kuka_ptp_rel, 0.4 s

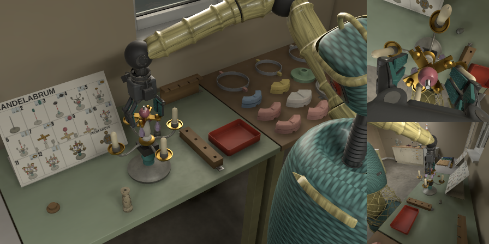R joints 127 18 60 97 -55 -73 75, 714 50 240, -1 0 -100, -20 -98 0, 95. Torso joints 520. Camera -168 734 1062, 57 -56 -61, -71 -71 -1

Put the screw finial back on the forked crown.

PTP_REL {A1 2.01, A2 0.50, A3 2.36, A4 -2.31, A5 1.84, A6 -4.47, A7 -4.72}
GRIP(91.2)
